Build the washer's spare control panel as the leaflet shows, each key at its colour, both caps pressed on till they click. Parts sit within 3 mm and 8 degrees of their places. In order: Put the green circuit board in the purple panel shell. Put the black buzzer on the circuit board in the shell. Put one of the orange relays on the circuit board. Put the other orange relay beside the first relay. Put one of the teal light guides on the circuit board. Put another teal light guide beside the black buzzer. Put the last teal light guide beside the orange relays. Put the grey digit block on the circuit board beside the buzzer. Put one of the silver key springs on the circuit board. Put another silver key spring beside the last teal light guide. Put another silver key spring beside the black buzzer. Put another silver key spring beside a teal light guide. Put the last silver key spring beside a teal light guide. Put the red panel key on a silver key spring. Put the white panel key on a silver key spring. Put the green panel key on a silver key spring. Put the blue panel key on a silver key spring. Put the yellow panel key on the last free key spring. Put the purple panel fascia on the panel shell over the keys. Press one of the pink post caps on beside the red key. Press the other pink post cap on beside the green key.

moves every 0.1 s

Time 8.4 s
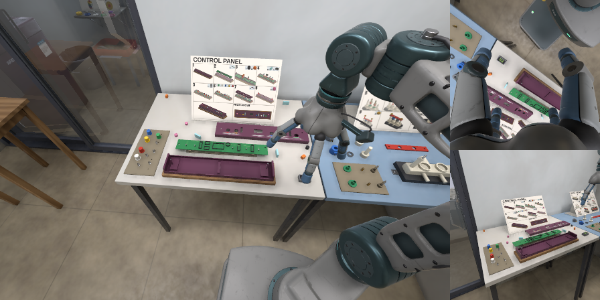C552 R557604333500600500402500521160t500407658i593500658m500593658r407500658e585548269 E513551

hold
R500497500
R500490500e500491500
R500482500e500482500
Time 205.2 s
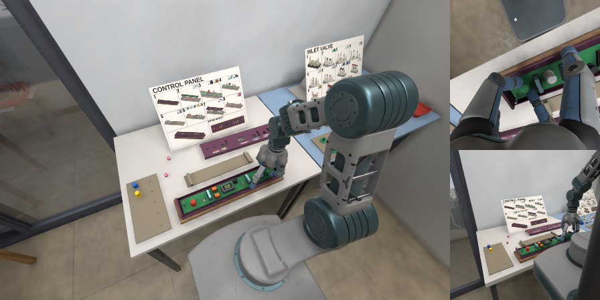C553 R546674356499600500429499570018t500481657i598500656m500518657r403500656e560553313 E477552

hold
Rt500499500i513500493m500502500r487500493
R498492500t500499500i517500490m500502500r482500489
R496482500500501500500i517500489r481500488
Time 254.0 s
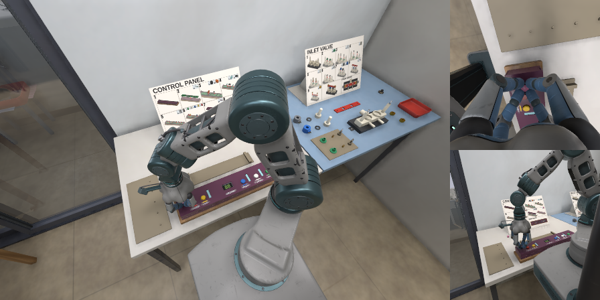C553 R464670321500600500549500587011t500485657i515500657m500515657r485500657e517556314 E477552

R500506500
R500506500
hold
R500501500
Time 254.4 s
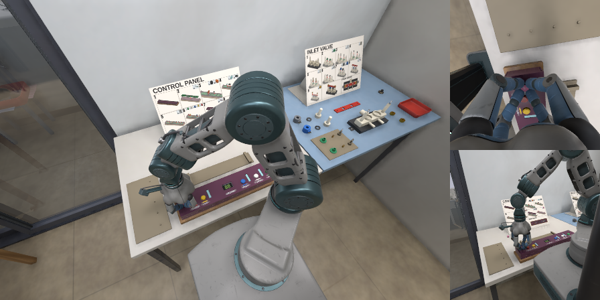C553 R464672321500600500549500587011t500485657i515500657m500515657r485500657e515556315 E477552

hold
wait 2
R500503500
R500505500
R500505500
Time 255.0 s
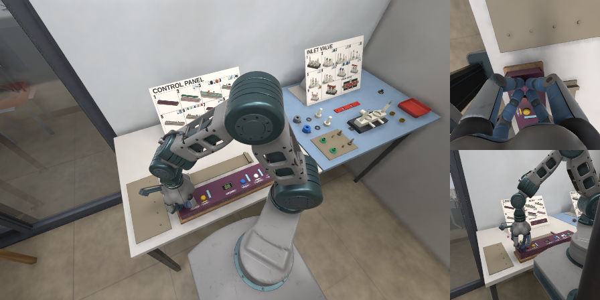C553 R464672321500600500549500587011t500485657i515500657m500515657r485500657e515557315 E477552

Ri490499495m500490495r512499493
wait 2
R500500500t500504498i494500497m500494497r507500496
R500498500t500501500i499500500m500499500r501500500
R500498500t500498500i502500500m500502500r498500500
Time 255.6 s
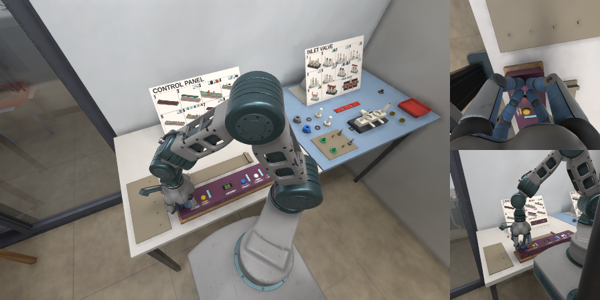C553 R464672321500600500549500587011t500485657i515500657m500515657r485500657e515556315 E477552

Rt500496500i504500500m500504500r497500500
Rt500496499i504500499m500504499r496500499
Rt500497500r497500500
R500498501t500498500i502500500m500502500r497500500
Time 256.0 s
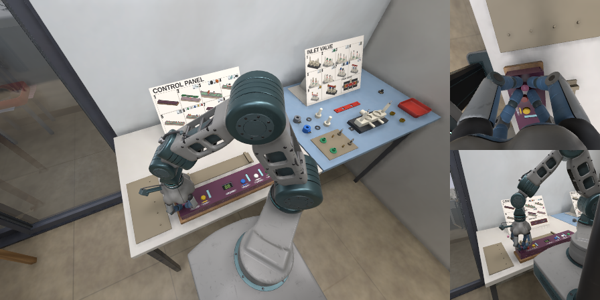C553 R464672321500600500549500587020t500480656i519500656m500520656r481500657e516556315 E477552

R498491505500498500500t500498501i502500501m500502501r498500501
R495485511500495500500
R490489524500488500500
R484497537500481500500r499500500
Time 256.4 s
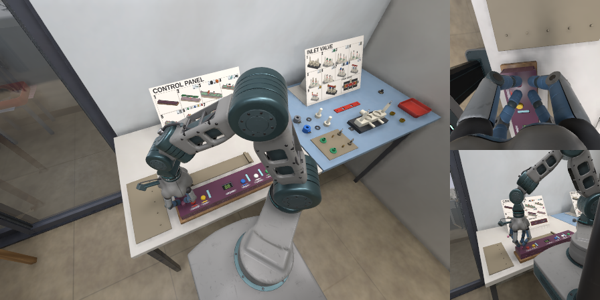C553 R462667326500600500541500591023t500479657i521500657m500521657r479500657e516556317 E477552

R481503545500477500500i501500500
R480504547500476500500
R480504547501475500500
R480504547501475500500e483517523
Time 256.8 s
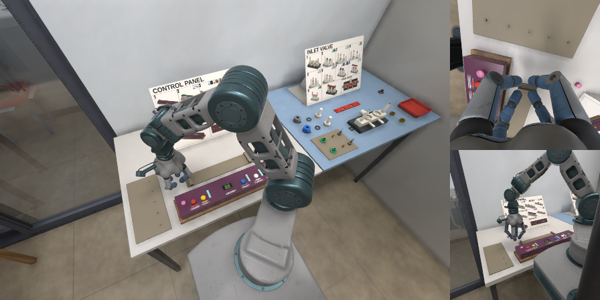C553 R453669346500600500507500600024t500479657i522500657m500521657r478500657e508560326 E477552

R480504547501476501500
R481504547500476501500
R480504547500475500500
R480504546501476500500
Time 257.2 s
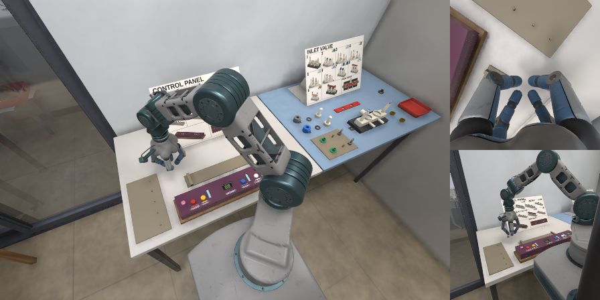C553 R446670363500600499476501597024t500479657i522500657m500521657r478500657e499568337 E477552

R482503541501478501500
R486503534501482501500
R490506524501487500500
R494508514501492500500
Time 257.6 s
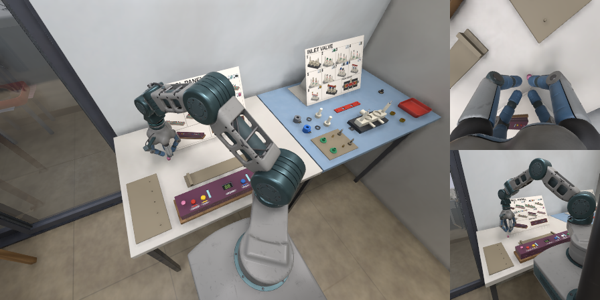C553 R439672380500600499447501585024t500479657i522500657m500521657r478500657e492575345 E477552

R497507506
R499504502
hold
hold
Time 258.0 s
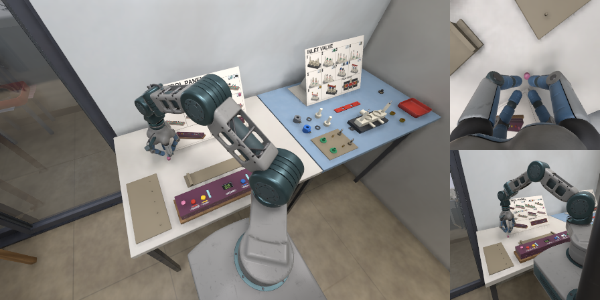C553 R438674382500600500445500583024t500479657i522500657m500521657r478500657e491576346 E477552

hold
hold
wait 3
R497508499
R495516498
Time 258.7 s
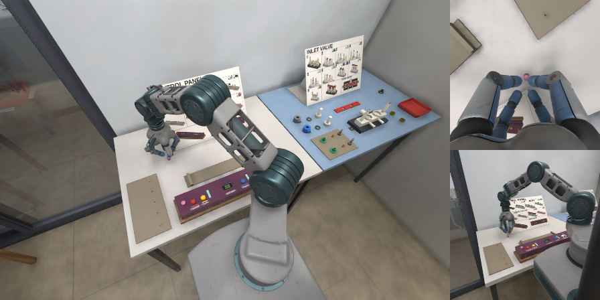C553 R437676382500600500445500583024t500479657i522500657m500521657r478500657e490577346 E477552

R495521498
R498521499
R500517499
R500513500
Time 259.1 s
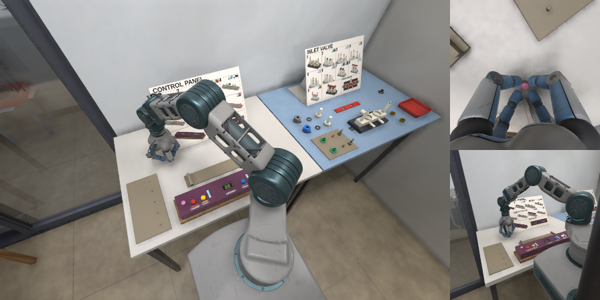C553 R436684381500600500445500583024t500479657i522500657m500521657r478500657e488581347 E477552

R500507500
Re502505500
hold
hold
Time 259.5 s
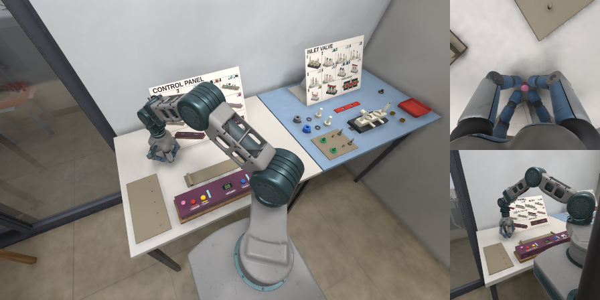C553 R436685381500600500445500583024t500479657i522500657m500521657r478500657e487583347 E477552

Rt500505500i495500500m500495500r505500500
hold
Rt500505500m500495500
Rt500505500i495500500m500495500r505500500
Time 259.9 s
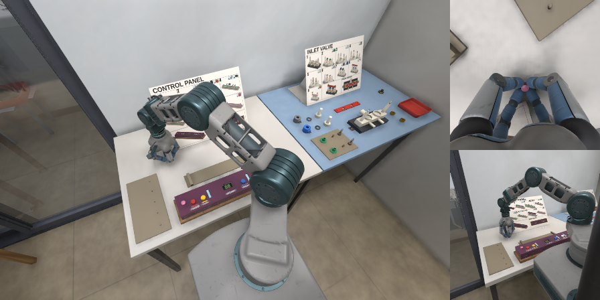C553 R436685381500600500445500583014t500484658i517500657m500517658r482500657e488583347 E477552

Rt500505500i495500500m500495500r505500500
Rt500499500i495500500m500500499r501500500
Rt500503498i497500498m500495497r503500498
Rt500506496i493500495m500490495r508500495
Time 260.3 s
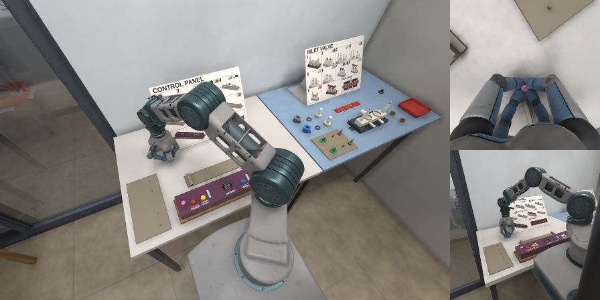C553 R436685381500600500445500583013t500484658i515500658m500516657r483500658e488582347 E477552

Rt500509495i489500493m500486493r513500493
Rt500509496
hold
hold
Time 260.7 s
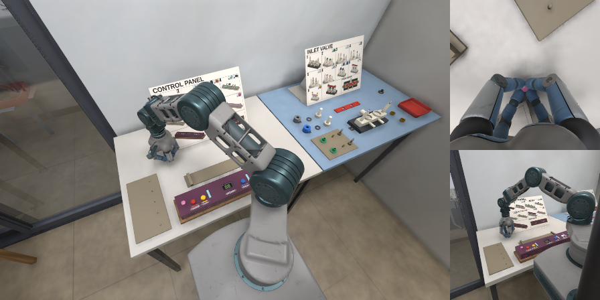C553 R436685381500600500445500583011t500486657i515500657m500516657r484500657e488583347 E477552

R505489499
R512480498
R529480497500502500500
R544487496500503500500
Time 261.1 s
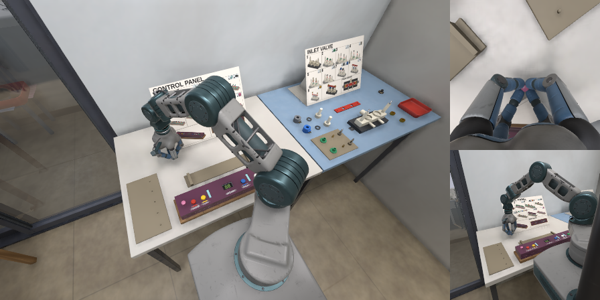C553 R445679380500600500446500584011t500486657i515500657m500516657r484500657e494577345 E477552

R553491496500504500500
R555492495499503500500
R555492494499503500500
R555492494499504500500
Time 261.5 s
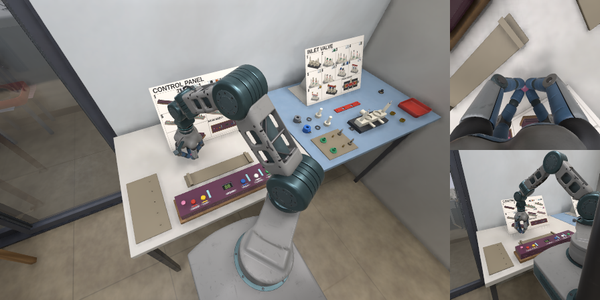C553 R468675378499600500451499587011t500486657i515500657m500516657r484500657e511568341 E477552

R555492494499504499500
R555492495500503499500
R555492495500503499500e538489485
R555492495499504500500
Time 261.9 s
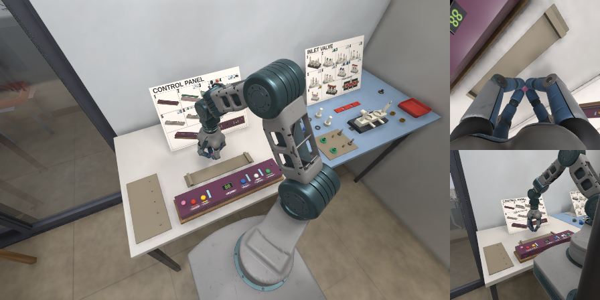C553 R491672376499600500455499589011t500486657i515500657m500516657r484500657e527561335 E477552

R555493494499504500500
R554493495500503499500
R554492495500503499500
R555492495499504500500
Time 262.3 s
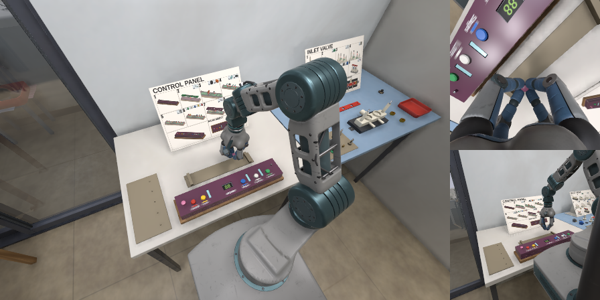C553 R514669374499600500460499591011t500486657i515500657m500516657r484500657e542557328 E477552

R556492495499504500500
R555492495500503499500
R554492494500503499500
R554493494499504499500
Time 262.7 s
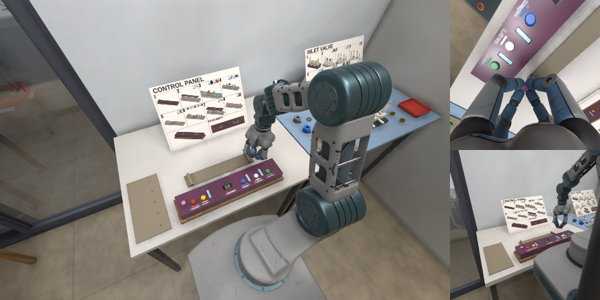C553 R538665372499600500464500593011t500486657i515500657m500516657r484500657e555553321 E477552

R550494495499504500500
R541496495500503500500
R526502492
R512507490500501499500
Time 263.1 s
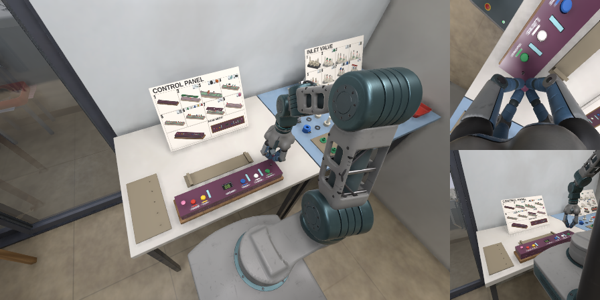C553 R553665369499600500468500595011t500486657i515500657m500516657r484500657e562552316 E477552

R502507493
R499504495
hold
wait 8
R499501499
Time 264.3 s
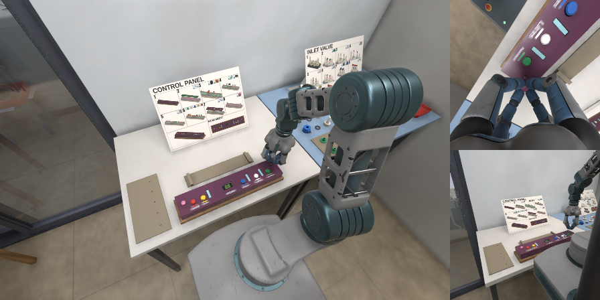C553 R553667367500600500468500595011t500486657i515500657m500516657r484500657e562552315 E477552

R498502497
R498503496i490501495m499487493r512501494
R498503495i490501495m499487493r512501494
R498502495i490501495m499487493r512501494
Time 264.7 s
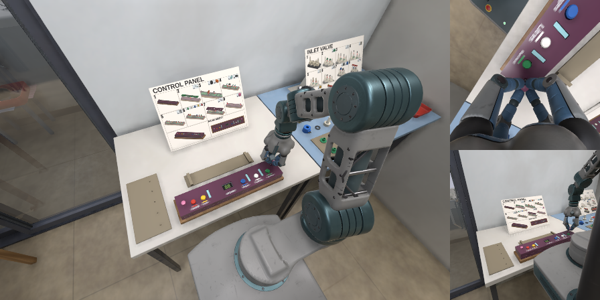C553 R552668366500600500468500595011t500486657i515500657m500515657r484500657e562552315 E477552

R497502496i490501495m499487494r512501494
R498504497i490501495m499487494r512501494
R499506499i490501495m499487494r512501494
R500506500i490501495m499487493r512501494e501504501
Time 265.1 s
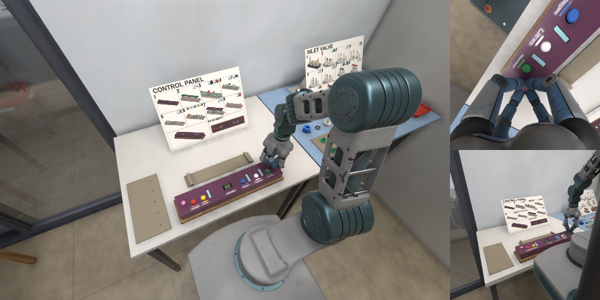C553 R551669364500600500468500595011t500486657i515500657m500515657r484500657e561552315 E477552

R500505500i490501495m499487493r512501494
R500505499i490501495m499487493r512501494
R500504500i490501495m499487493r512501494
R500503500i490501495m498487493r512501494
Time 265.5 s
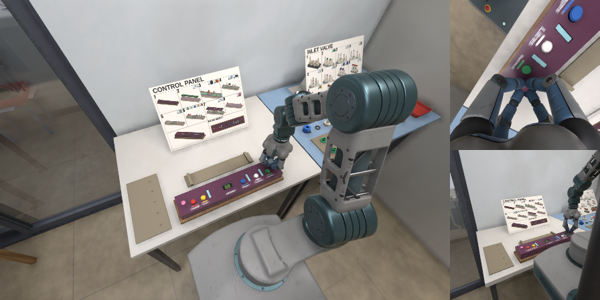C553 R551671364500600500468500595011t500486657i515500657m500515657r484500657e562554316 E477552

Ri490501495m498487493r512501494
Ri490501495m498487493r512501494
Ri490501495m498487494r512501494
R500502500i490501495m498487494r512501494
R500504500i490501495m498487494r512501494
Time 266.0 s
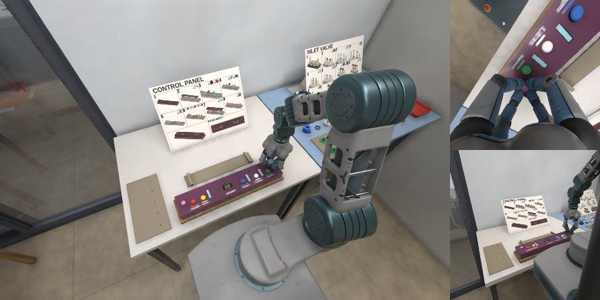C553 R551672364500600500468500595011t500486657i515500657m500515657r484500657e561554316 E477552

R500505500i490501495m498487493r512501494
Ri490501495m498487493r512501494
Ri490501495m498487493r512501494
Ri490501495m498487494r512501494
Ri490501495m498487494r512501494
R500502499t500504498i495500498m499493497r506500497
R500499499t500499500i499500500m500500499r499500500
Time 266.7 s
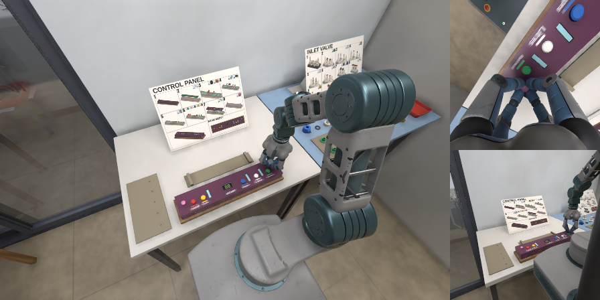C553 R551672364500600500468500595011t500486657i515500657m500516657r484500657e561554316 E477552

R500498500t500498500i502500500m500502500r498500500
R500498500t500496500i504500500m500504500r496500500
Rt500494500i506500500m500505500r495500500
hold
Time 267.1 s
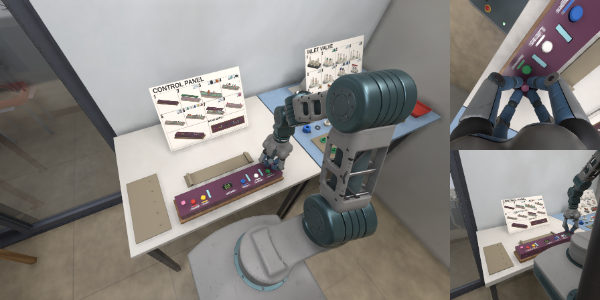C553 R551671364500600500468500595021t500480657i520500657m500520657r480500657e561553316 E477552

R500500500r498500500
R500495500t500489500i511500500m500510500r490500500
R500487501t500478500i522500500m500522500r478500500
R501478504t500479500i521500500m500521500r479500500
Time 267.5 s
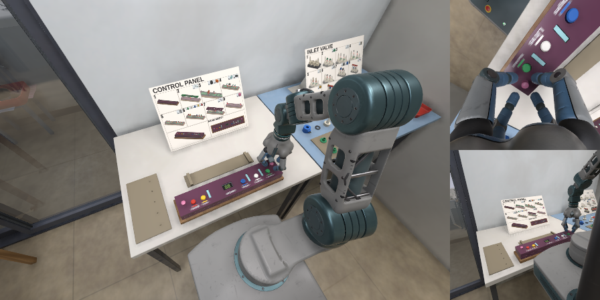C553 R551669364500600500468500595042t500469658i530500657m500530658r470500657e562553314 E477552

R504470509
R505469513
R506473515
R505479514i501500500r499500500
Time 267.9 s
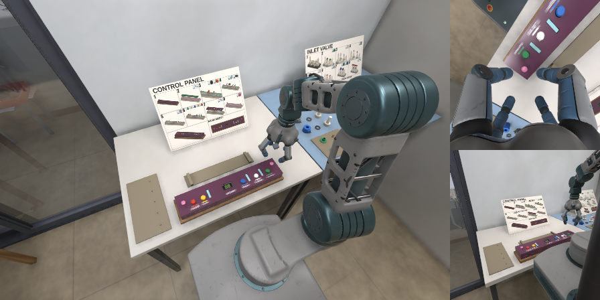C553 R553655370500600500468500595070t500455657i544500657m500544658r456500657e563551310 E477552

R504485511
R502491507
R501496504
R501498502
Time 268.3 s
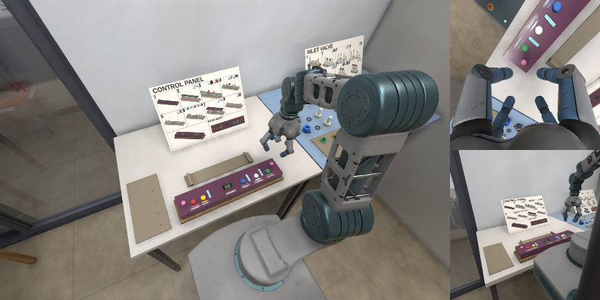C553 R554652372500600500468500595070t500455657i544500657m500544658r456500657e563551311 E477552

hold
hold
hold
hold
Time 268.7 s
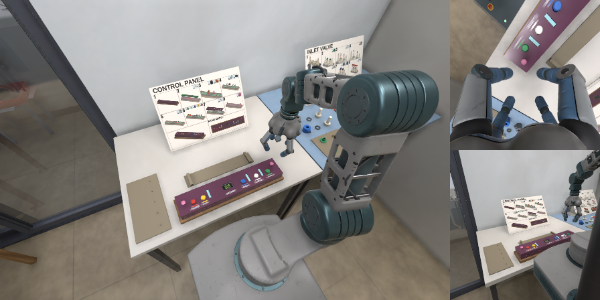C553 R554652373500600500468500595070t500455657i544500657m500544658r456500657e563551311 E477552

hold
hold
hold
hold
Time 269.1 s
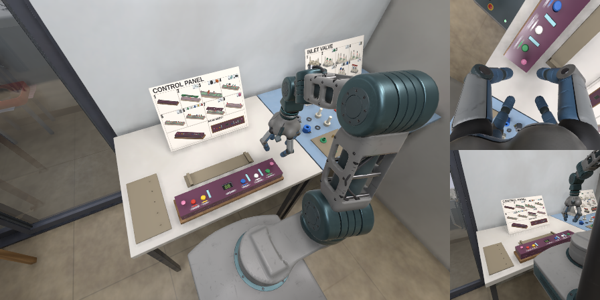C553 R554652373500600500468500595070t500455657i544500657m500544658r456500657e563551311 E477552

done
